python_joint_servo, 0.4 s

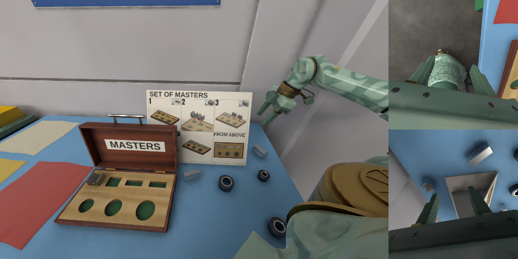R joints 95 109 -72 103 -104 97 -87, 377 -568 962, 30 15 -94, -76 63 -14, 56. L joints 79 68 -56 131 -137 129 -135, 405 290 908, 1 -1 -100, 51 -86 1, 70. Torso joints 216. Base. Head -38 38. Camera 189 -53 1262, 62 -48 -62, -62 -79 0
right.servo_j([1.650, 1.905, -1.258, 1.801, -1.819, 1.701, -1.510])
right.gripper.move(0.056)
left.servo_j([1.372, 1.182, -0.981, 2.290, -2.396, 2.257, -2.359])
left.gripper.move(0.070)
torso.move(0.216)
base.move(0.000, 0.000, 0.000)
head.move(-0.663, 0.664)

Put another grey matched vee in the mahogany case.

right.servo_j([1.583, 1.701, -1.165, 1.532, -1.905, 1.771, -1.632])
left.servo_j([1.373, 1.182, -0.981, 2.289, -2.396, 2.257, -2.360])
